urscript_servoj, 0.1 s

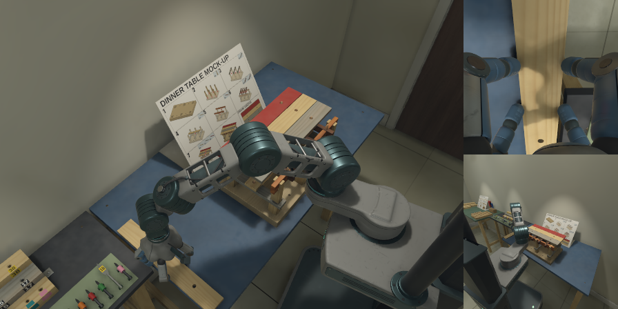R joints -2 -44 50 75 0 55 14, 556 356 844, 0 0 -100, 84 54 0, 76, tips 0 -47 158, 47 0 158, 0 48 158, -47 0 158. Torso joints 588. Base. Camera 162 686 1881, 30 -57 -76, -88 -47 0
servoj([-0.0408, -0.7716, 0.8728, 1.3094, -0.0006, 0.9554, 0.2398])
rq_move(134)
set_thumb([0.000, -0.047, 0.158])
set_index([0.047, 0.000, 0.158])
set_middle([0.000, 0.048, 0.158])
set_ring([-0.047, 0.000, 0.158])
set_torso([0.588])
set_base([0.000, 0.000, 0.0000])

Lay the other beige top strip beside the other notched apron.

servoj([-0.0420, -0.7697, 0.8763, 1.3068, -0.0013, 0.9540, 0.2402])
rq_move(155)
set_thumb([0.000, -0.042, 0.156])
set_index([0.039, 0.000, 0.156])
set_middle([0.000, 0.038, 0.156])
set_ring([-0.039, 0.000, 0.156])
set_base([0.000, 0.000, 0.0003])
